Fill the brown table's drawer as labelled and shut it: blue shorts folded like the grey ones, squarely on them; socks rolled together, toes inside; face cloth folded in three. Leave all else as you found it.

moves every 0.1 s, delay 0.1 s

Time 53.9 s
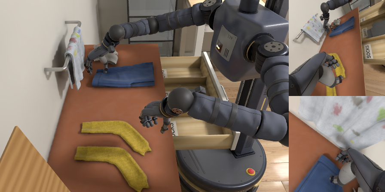C539 R446687529500600500400500498054t515512624i521581625m504581625r487582622l472584609e511659597 L515669420500600500560501420031t515476624i521431625m504430625r487430622l472428609e603634383

R499512500500500501500
R499511501
R500512500
R499510500
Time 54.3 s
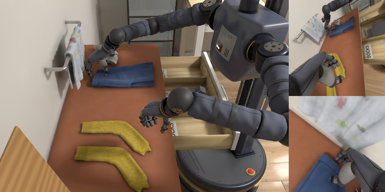C539 R445692529500600500400500498054t515512624i521581625m504581625r487582622l472584609e512661597 L515669420500600500560500420031t515476624i521431625m504430625r487430622l472428609e603634383

R500506500
R500502500
hold
hold
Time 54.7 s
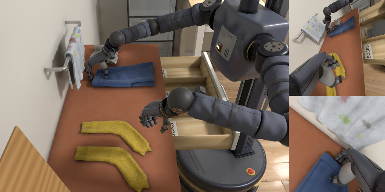C539 R445695529500600500400500498054t515512624i521581625m504581625r487582622l472584609e513661597 L515669420500600500560500420031t515476624i521431625m504430625r487430622l472428609e603634383

hold
R500501500
R500503500
R500504500
R500504500
hold
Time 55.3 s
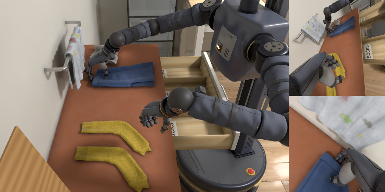C539 R445695529500600500400500498054t515512624i521581625m504581625r487582622l472584609e513662597 L515669420500600500560501420031t515476624i521431625m504430625r487430622l472428609e603634383

R500504500
hold
hold
Rt501501501
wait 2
Rt501505500i500495500m500495500r500495500l500496500
hold
Ri500495500m500495500r500495500l500496500
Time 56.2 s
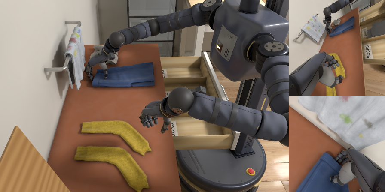C539 R445695529500600500400500498053t514512625i521580625m504580625r487581622l472583609e513662597 L515669420500600500560501420031t515476624i521431625m504430625r487430622l472428609e603634383

Rt501505500i500495500m500495500r500495500l500496500
Ri500495500m500495500r500495500l500496500
Rt501505500i500495500m500495500r500495500l500496500
Rt501506500i500495500m500495500r500495500l500496500
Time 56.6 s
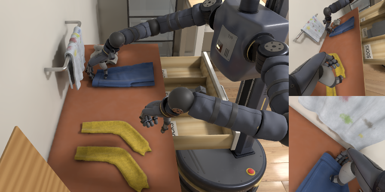C539 R445695529500600500400500498045t514513625i521573625m504573625r487574622l472577609e513662597 L515669420500600500560501420031t515476624i521431625m504430625r487430622l472428609e603634383

Ri500495500m500495500r500495500l500495500
Ri500495500m500495500r500495500l500495500
Rt501507500i500495500m500495500r500494500l500495500
Ri500495500m500495500r500494500l500495500
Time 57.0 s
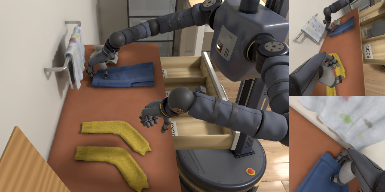C539 R445695529500600500400500498039t514514625i521567625m504568625r487568622l472572609e513662597 L515669420500600500560501420031t515476624i521431625m504430625r487430622l472428609e603634383

Rt501503500i500495500m500495500r500494500l500495500
Ri500494500m500495500r500494500l500494500
Ri500494500m500495500r500494500l500494500
Ri500494500m500494500r500494499l500494500
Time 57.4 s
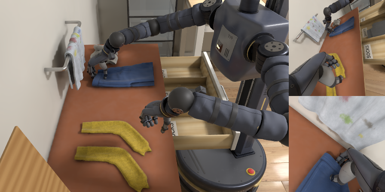C539 R445695529500600500400500498032t514514625i521561626m504561626r487561622l472565609e513662597 L515669420500600500560501420031t515476624i521431625m504430625r487430622l472428609e603634383

Ri500494500m500494500r500494499l501494500
Ri500494500m500494500r500494500l501494500
Ri500493499m500494499r500495500l500494500
R500505501i500493499m500494500r500494500l500494500
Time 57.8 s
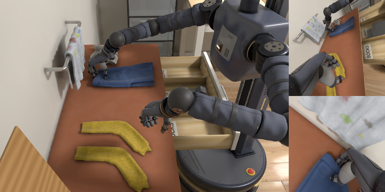C539 R445695529500600500400500498026t514514625i521555626m504555626r487555622l473558609e513662597 L515669420500600500560501420031t515476624i521431625m504430625r487430622l472428609e603634383

Ri500493499m500494500r500494499l500494500
Rm500495500r500495499l500494500
Rt502525496i499492497m500496497
R500504501t504541489i498485493m501492495
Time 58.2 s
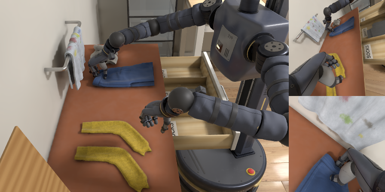C539 R445695529500600500400500498019t514514625i521547625m504549626r487549622l472551610e513662597 L515669420500600500560501420031t515476624i521431625m504430625r487430622l472428609e603634383

Rt506552480i498480489m501490493
R499504501t505542481m501490495
R499504501
Rt505540481
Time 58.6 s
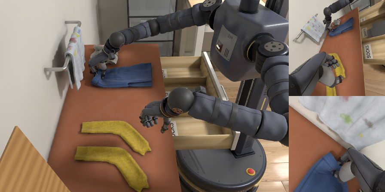C539 R445695529500600500400500497000t515529624i520544623m505545623r487548621l472549610e513662597 L515669420500600500560501420031t515476624i521431625m504430625r487430622l472428609e603634383

Rt505541481
R499505501
hold
Rt505541480
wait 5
R500504501
hold
R499505501
hold
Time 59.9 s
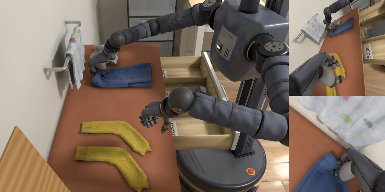C539 R445695529500600500400500497000t515531624i520545624m505546624r487548621l472548610e513662597 L515669420500600500560501420031t515476624i521431625m504430625r487430622l472428609e603634383

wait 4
R501500501
R503495501
R505486501
R508476501
